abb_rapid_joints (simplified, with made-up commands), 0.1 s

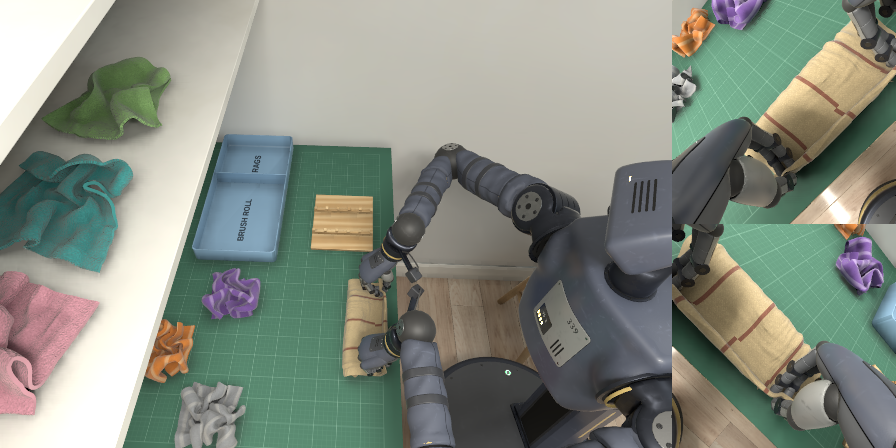R joints 31 65 -40 135 54 -89 54, 386 -253 803, -28 -1 -96, 96 4 -28, 0, tips 15 40 124, 24 54 126, 6 54 125, -10 40 64, -22 39 58. L joints 77 13 -90 108 57 -86 74, 418 -64 803, -25 10 -96, -89 35 27, 0, tips 15 -41 123, 24 -55 124, 6 -56 125, -10 -41 61, -21 -40 55. Torso joints 588. Base. Camera 581 355 1840, -8 -62 -78, -99 12 0
T_ROB_R: MoveAbsJ [31.5,65.2,-39.7,135.0,54.0,-88.6,54.4], v10, fine, tool0;
T_ROB_R: g_MoveTo 0.0;
T_ROB_R: Set_thumb [14.9,40.3,124.1];
T_ROB_R: Set_index [23.5,54.4,125.9];
T_ROB_R: Set_middle [6.4,54.4,124.8];
T_ROB_R: Set_ring [-9.9,40.4,64.4];
T_ROB_R: Set_little [-21.7,38.9,58.4];
T_ROB_L: MoveAbsJ [77.0,12.7,-89.5,108.2,56.8,-85.7,74.1], v10, fine, tool0;
T_ROB_L: g_MoveTo 0.2;
T_ROB_L: Set_thumb [15.2,-40.7,123.4];
T_ROB_L: Set_index [23.7,-55.4,124.4];
T_ROB_L: Set_middle [6.0,-56.3,124.6];
T_ROB_L: Set_ring [-10.0,-40.9,61.0];
T_ROB_L: Set_little [-21.5,-40.3,55.1];
Set_torso [587.6];
Set_base [0.0,0.0,0.0];

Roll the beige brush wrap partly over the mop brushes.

T_ROB_R: MoveAbsJ [31.5,65.1,-39.7,135.0,54.1,-88.6,54.4], v10, fine, tool0;
T_ROB_R: Set_thumb [15.0,41.4,123.8];
T_ROB_R: Set_index [23.9,52.6,125.1];
T_ROB_R: Set_middle [6.3,53.9,124.6];
T_ROB_R: Set_ring [-10.0,40.5,64.5];
T_ROB_R: Set_little [-21.4,38.9,58.5];
T_ROB_L: MoveAbsJ [77.0,12.7,-89.5,108.2,56.9,-85.7,74.1], v10, fine, tool0;
T_ROB_L: g_MoveTo 0.3;
T_ROB_L: Set_thumb [15.1,-41.0,123.3];
T_ROB_L: Set_index [23.6,-55.6,124.7];
T_ROB_L: Set_middle [5.7,-57.0,124.3];
T_ROB_L: Set_ring [-10.1,-41.0,61.1];
T_ROB_L: Set_little [-21.1,-40.3,55.1];
